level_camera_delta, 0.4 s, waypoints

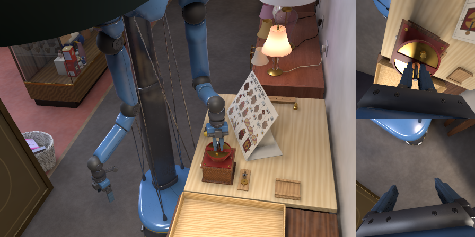R -525 1409 1221, 0 100 0, 71 0 -71, 94. L 69 1137 1220, 0 99 -17, 100 1 3, 19. Base. Camera 2111, -6 61 79, 99 10 0

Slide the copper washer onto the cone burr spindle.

R500500500 L500500500500500500511 B500500500
